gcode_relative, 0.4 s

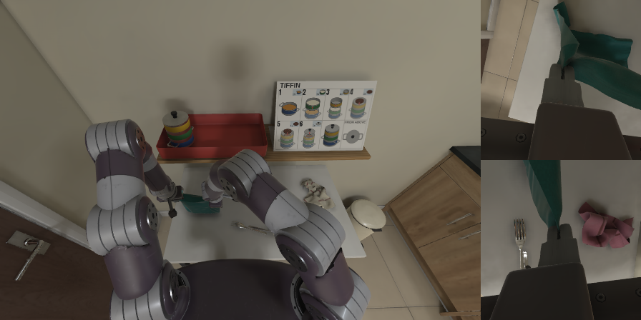R 440 99 218, 39 0 -92, 92 0 39, 1. L 437 294 219, 31 8 -95, 18 -98 -3, 2. Base. Head 0 48. Camera 22 2 950, 67 0 -74, 0 -100 0

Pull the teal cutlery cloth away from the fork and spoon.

T1 G91 G1 X-8.9 Y0.2 Z-8.4 A-0.1 B0.7 C0.0 S0.4
T2 G91 G1 X-8.8 Y-0.1 Z-7.7 A-0.1 B0.7 C0.0 S0.0
